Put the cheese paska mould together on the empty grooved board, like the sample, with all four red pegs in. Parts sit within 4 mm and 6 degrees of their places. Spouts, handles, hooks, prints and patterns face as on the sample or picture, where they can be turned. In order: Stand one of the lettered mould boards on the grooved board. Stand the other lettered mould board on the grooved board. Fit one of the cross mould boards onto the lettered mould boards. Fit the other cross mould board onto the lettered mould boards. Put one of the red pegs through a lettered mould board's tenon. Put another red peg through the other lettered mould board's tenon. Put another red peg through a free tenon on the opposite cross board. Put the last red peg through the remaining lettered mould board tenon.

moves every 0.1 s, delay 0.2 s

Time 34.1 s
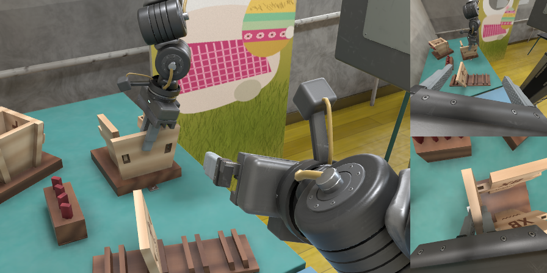C529 R465628474466594498453485587015e480529527 L516570360478538590596525512110e593553286

R492500513
R494500512
R496500508
hold
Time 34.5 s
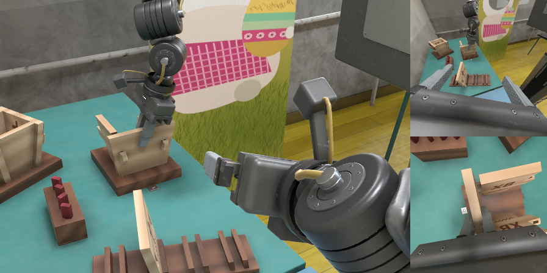C529 R462628479466594497450485585015e483529533 L516570360478538590596525512110e593553286

hold
hold
R499500501501500500517
hold
hold
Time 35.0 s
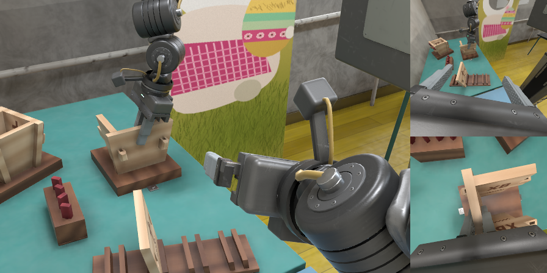C529 R461628480466594497450485585015e484529535 L516570360478538590596525512110e593553286

hold
hold
R500500500
hold
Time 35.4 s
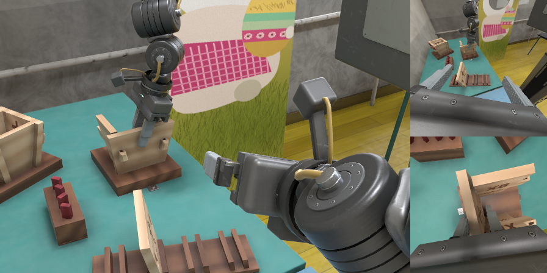C529 R461628480467594497450485585032e484529534 L516570360478538590596525512110e593553286

hold
R501489498
R503477496500500500506
R503466494499501500500
R504464494499500500500e501478500
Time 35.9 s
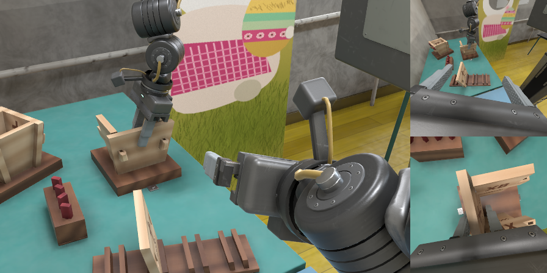C529 R461625480466594497450485585032e484527534 L516570360478538590596525512110e593553286

R503471493499498500500e501479499
R502483490499496499500e499488496
R502493481498492498500
R502499472497487498500
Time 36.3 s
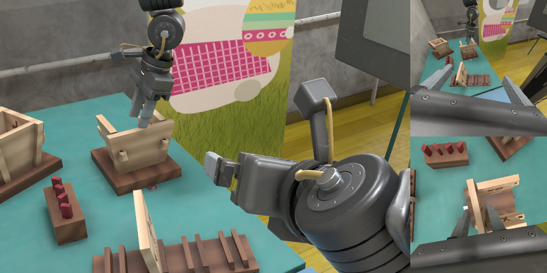C529 R462613477466594495449486585038e484519534 L516570360478538590596525512110e593554286

R503501465496484498500
R505501462495483497500
R505501460495482497500
R506501461495482497500
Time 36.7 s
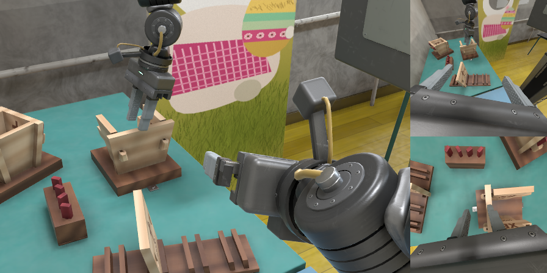C529 R463612465471595485434491574038e482520530 L516570360478538590596525512110e593553286

R505500461494482498500e493501483
R505501461494482498500e493501482
R505500460495482498500e493503482
R506500461495482497500
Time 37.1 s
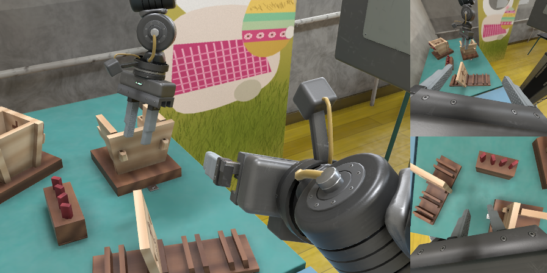C529 R465612451479594474418498558038e480521525 L516570360478538590596525512110e593554286

R506500461495482497500
R506500462495482497500
R506501462494482497500
R506500462494482497500
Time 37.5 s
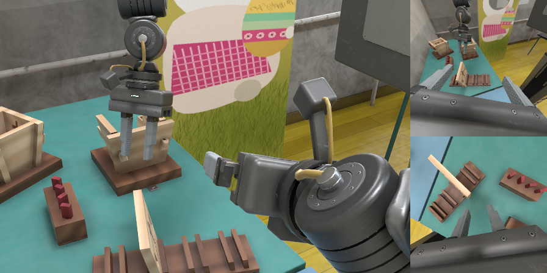C529 R468613432493592462405505531038e476524513 L516570360478538590596525512110e593554285

R507502462495482497500
R506503462496482497500
R506506464496483497500e497506465
R506507467496484497500e497504466
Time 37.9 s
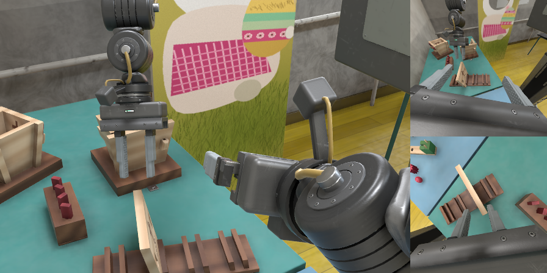C529 R471613416508589456401511504038e473527501 L516570360478538590596525512110e593554285

R505507474497487497500e498506471
R504506482498491498500
R502503491499495499500
hold
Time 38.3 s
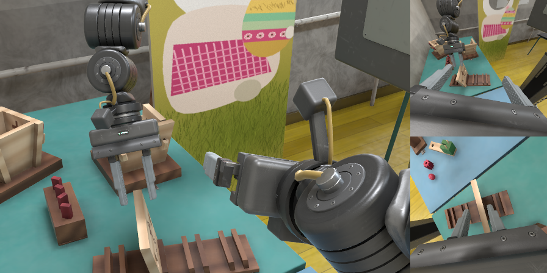C529 R473616403522587455403515483038e473529489 L516570360478538590596525512110e593554286

hold
hold
R500500500
R500505500
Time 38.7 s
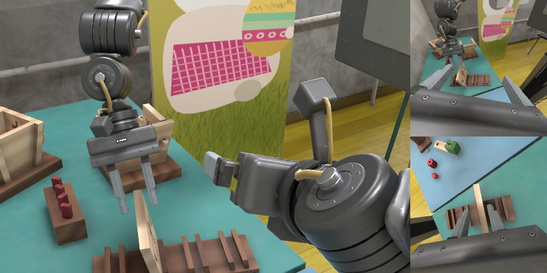C529 R473617402523586455403516480038e473529488 L516570360478538590596525512110e593554286

R501514501
R503522501
R504527501
R504527501
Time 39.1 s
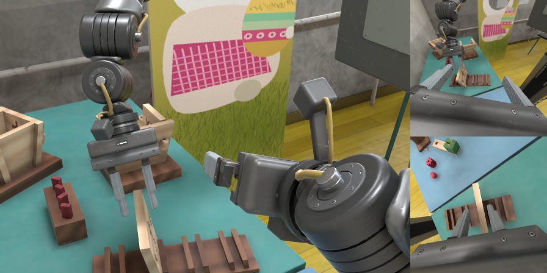C529 R473619402523586455403516480038e473531488 L516570360478538590596525512110e593554286

R504524501
R502515501
R501507501
hold
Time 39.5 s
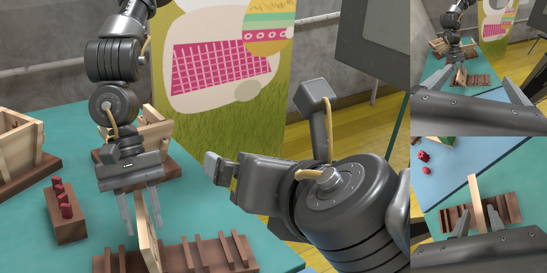C529 R475630402524586455403516480038e473538486 L516570360478538590596525512110e593554286

R500500500501500500500
R500500500501500500462
hold
hold
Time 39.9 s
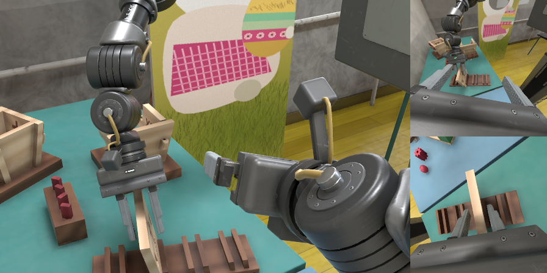C529 R475632402523586456403516480038e473539486 L516570360478538590596525512110e593554286

hold
hold
hold
hold
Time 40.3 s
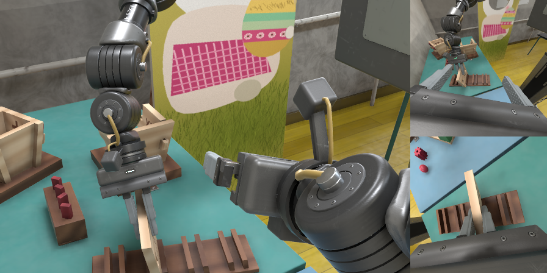C529 R475632402524587456403516480015e473539486 L516570360478538590596525512110e593554286

hold
R497487500
R495474500
R492463505499503500500
R491461514499505500500
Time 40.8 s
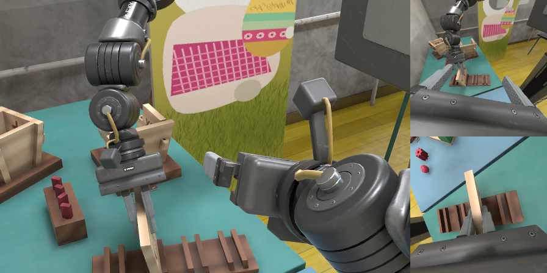C529 R474629402524587456403516480015e473538486 L516570360478538590596525512110e593554286

R488463529500509500500
R487469541500513500500e504479548 Le500499500
R486472549500515500500e508480555
R486473550500515499500
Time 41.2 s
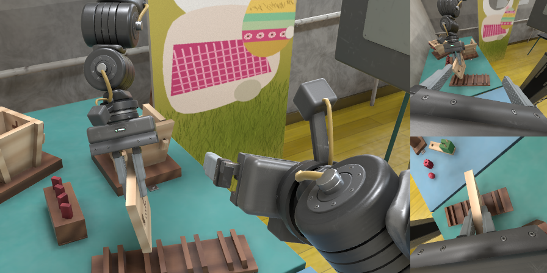C529 R469612413517587453401515493015e473527501 L516570360478538590596525512110e593554286

R485472550500516499500
R485473549500516500500
R485476551500516500500
R485480553500516500500
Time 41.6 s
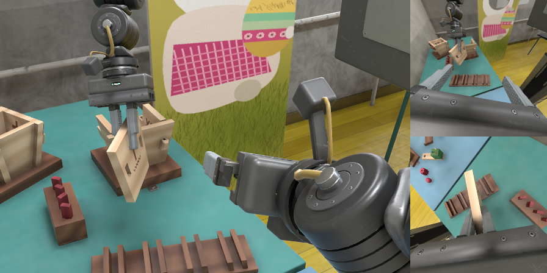C529 R463601434506586450402516515015e480521524 L516570360478538590596525512110e593553286

R484484555500517500500
R483487556500517500500
R484492556500518500500e529500539
R484496556500518500500
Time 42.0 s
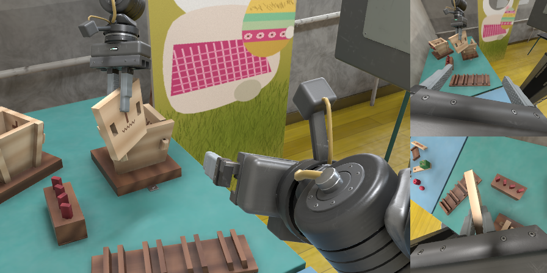C529 R456594457494586450409516538015e491520544 L516570360478538590596525512110e593553286

R483498556500518500500
R483498558501518500500
R483498558501518500500
R484498557500517500500
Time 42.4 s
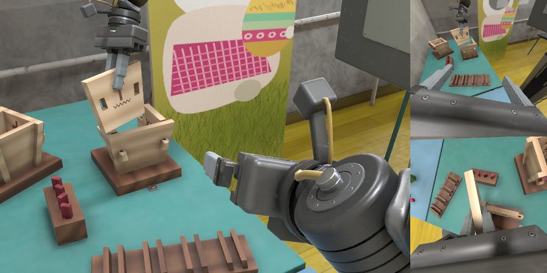C529 R449593481481586453422516561015e503522559 L516570360478538590596525512110e593553286

R484499557500518500500
R484503556500518500500
R486514549500515500500
R488528540500512500500
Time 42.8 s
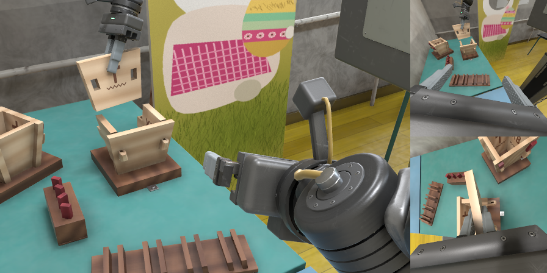C529 R443593502471586458438516576015e511525566 L516570360478538590596525512110e593553286

R492542525501508500500
R496552512501504500500
R501555500
R505552494
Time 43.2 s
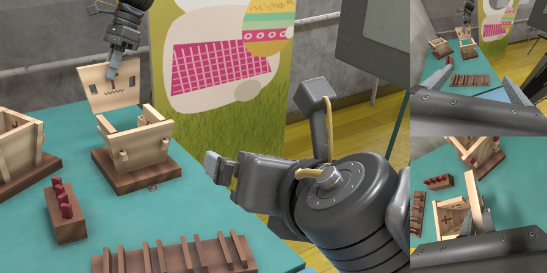C529 R439609516466587464450516585015e515529569 L516570360478538590596525512110e593553286

R508538488
R509524485
R506511489
hold
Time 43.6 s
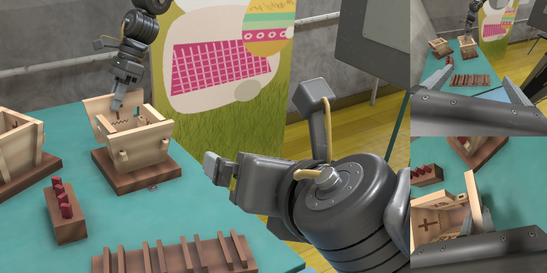C529 R441625514465587464451516585015e511532566 L516570360478538590596525512110e593553286

hold
R501499499
hold
R502500496
R502501493
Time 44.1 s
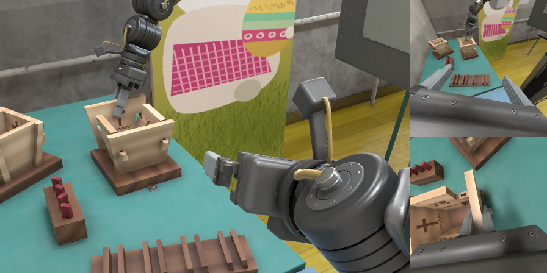C529 R442627512465587464450516585015e510532565 L516570360478538590596525512110e593553286

R503501492
R504500492
R506500491
R507499489e497497499
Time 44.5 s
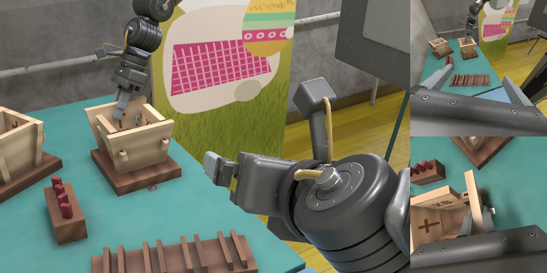C529 R442628509465587464450516585015e509533564 L516570360478538590596525512110e593553286

R508499487
R508499486
R508500488
R506500491
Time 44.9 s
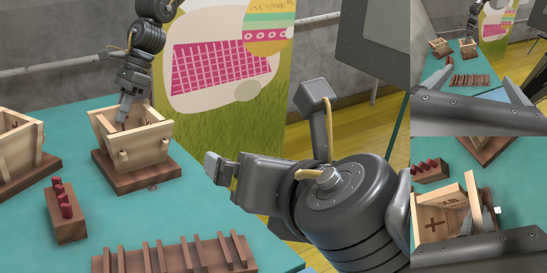C529 R446628504465587464450516585015e508532563 L516570360478538590596525512110e593554286

R504499495
hold
hold
hold
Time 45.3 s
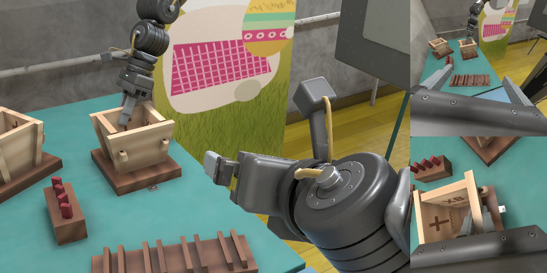C529 R447628502465587465450515585015e508532563 L516570360479538590596525512110e593554286

R501500498499500500517
hold
hold
hold
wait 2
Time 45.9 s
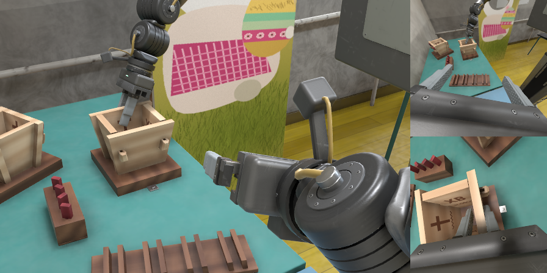C529 R447628501465587464450515585031e508532563 L516570360478538590596525512110e593554286

hold
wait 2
R499489502
R498477504500500500495
R498466505
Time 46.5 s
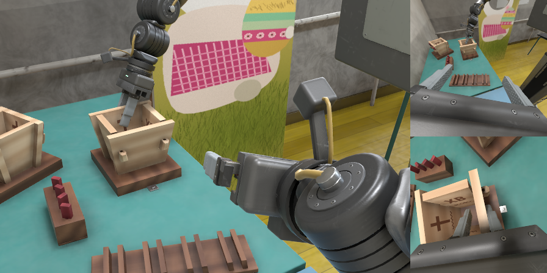C529 R447628501465586464450515585032e509532564 L516570360478538590596525512110e593554286

R498464504501500500500
R497471497502498499500
R497483488502496499500
R495493474504492498500
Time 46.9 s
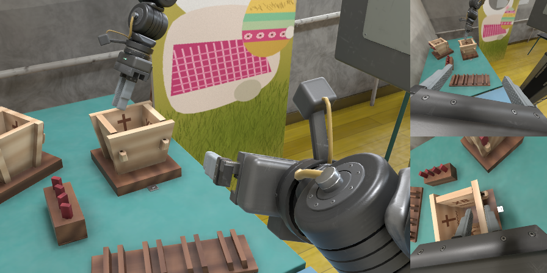C529 R446614503465587464450515585027e512529567 L516570360478538590596525512110e593554286

R494499462505488497500
R492501452506485497500e458488459
R492502450507484496500
R491500448508483497500
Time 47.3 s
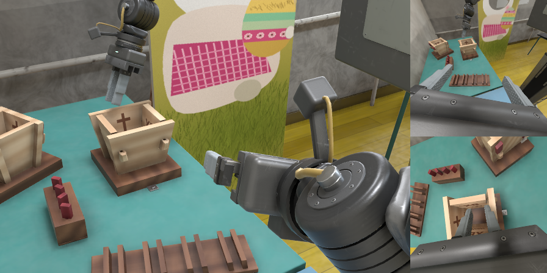C529 R444611491473590465439512579027e500526556 L516570360478538590596525512110e593553286

R492502448508483497500
R492505448507482497500
R491509449507483497500
R491513449508483498500
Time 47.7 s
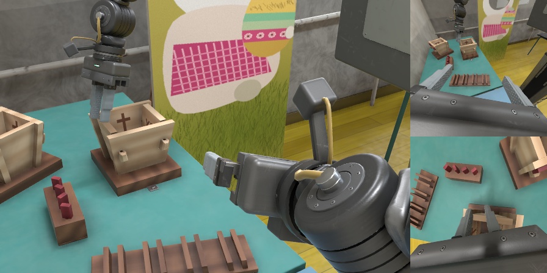C529 R441612470485594470422507562027e483523533 L516570360478538590596525512110e593553286

R491516449508483499500
R491519451508484500500
R491521453507485500500
R491522455507485500500
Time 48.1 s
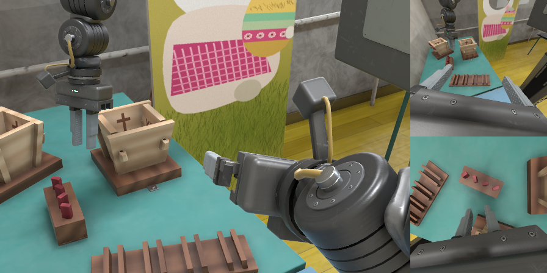C529 R437618448494597478409504542027e474524504 L516570360478538590596525512110e593553286

R491521458507485501500
R493517466505488501500
R496512476503492501500
R497506488502496501500
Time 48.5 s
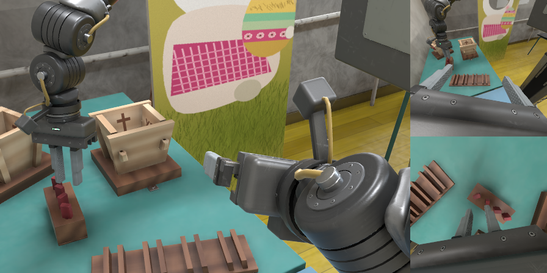C529 R433627430498599487402501522027e474530476 L516570360478538590596525512110e593553286

hold
hold
hold
R500509501500501500500
